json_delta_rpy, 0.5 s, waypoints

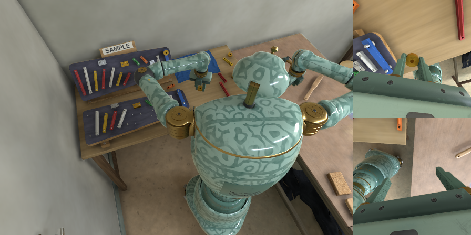R 389 -311 175, 1 1 -100, 56 -83 0, 110. L 447 132 134, 1 -1 -100, -32 -95 0, 29. Base. Camera -383 218 1120, 54 4 -84, 0 -100 -5

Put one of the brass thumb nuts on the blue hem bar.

{"right": {"position": {"x": 0.0, "y": -0.2, "z": 0.0}, "rotation": {"roll": -0.1, "pitch": 0.0, "yaw": 0.0}}, "left": {"position": {"x": -58.5, "y": 89.5, "z": -9.8}, "rotation": {"roll": 0.2, "pitch": 0.6, "yaw": 13.3}, "grip": 0.00}}
